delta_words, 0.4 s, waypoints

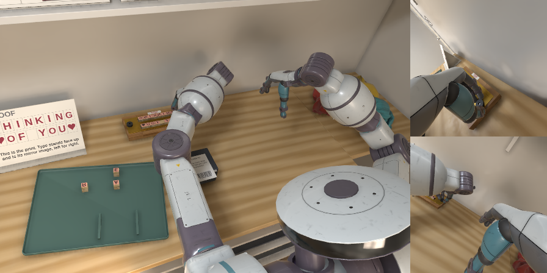R 356 772 950, 0 100 0, -39 0 92, 119, tips 21 -14 152, 30 130 154, 6 130 155. L 30 970 1065, -2 100 0, 100 2 8, 18, tips 22 -39 153, 34 -77 154, 9 -78 154. Base. Camera 1018, 9 72 69, 99 -12 0

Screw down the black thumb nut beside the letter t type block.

R right 0i500500500m500500500 L left 1 up 1 cw 16 close 18t501491498i500504499m500503499 B500500500
